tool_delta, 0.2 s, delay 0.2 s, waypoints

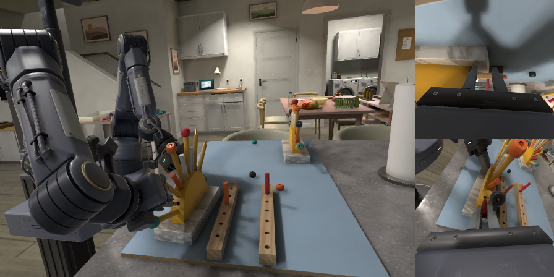R -107 243 458, 27 51 81, 90 -44 -3, 11. L -46 306 702, 64 68 -35, 46 2 89, 30. Base. Camera 361, -2 25 97, 100 7 0

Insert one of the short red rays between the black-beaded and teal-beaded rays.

R500502503501499501490 L514501509499504502501 B500500501
